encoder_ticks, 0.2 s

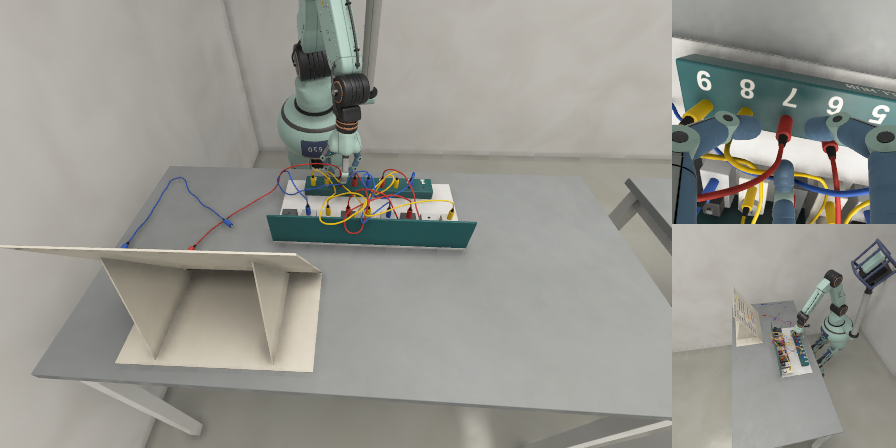R joints -11 13 122 -15 35 -37, 391 47 78, 7 -11 -99, 51 86 -6, 40, tips 0 -29 141, 24 14 141, -23 13 141. Torso joints 255. Base. Camera 1130 -36 688, -67 6 -74, 11 99 -2
1925,2196,3432,1878,2444,1632,40,0,-29,141,24,14,141,-23,13,141,255,0,0,2048

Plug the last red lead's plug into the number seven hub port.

1920,2161,3417,1893,2493,1617,71,0,-40,142,36,21,144,-44,25,144,255,0,0,2048
